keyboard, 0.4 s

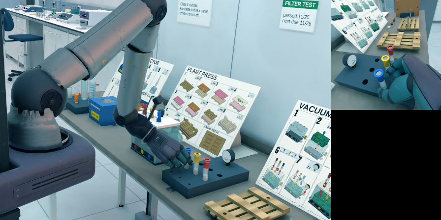R 96 496 1103, 57 71 41, 58 0 -81, 14, tips 15 27 124, 15 67 126, 6 43 74, -10 40 66, -21 40 59. Base. Camera 1340, 2 29 96, 100 -7 0

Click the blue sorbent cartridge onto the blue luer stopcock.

> f1
